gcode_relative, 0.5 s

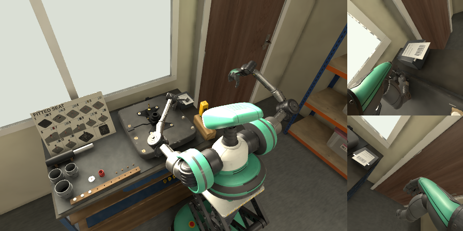R 496 -417 1054, 2 -14 -99, 99 -13 4, 55, tips 15 12 125, 21 82 126, 4 82 126, -13 83 122, -28 85 109. L 681 -65 841, 4 -1 -100, -81 58 -4, 4, tips 17 -33 106, 18 -59 108, 7 -45 63, -10 -43 56, -22 -42 51. Base. Camera -296 558 1914, 60 -38 -71, -52 -85 2

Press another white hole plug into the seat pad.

T1 G91 G1 X0.0 Y0.0 Z0.0 A0.0 B0.0 C0.0 S55.6
T2 G91 G1 X0.2 Y0.2 Z-12.2 A0.0 B0.0 C0.0 S0.0
T2 M100 (thumb) -0.2 -1.5 -0.5
T2 M100 (index) 0.0 1.0 -0.6
T2 M100 (middle) 0.0 0.0 -1.4
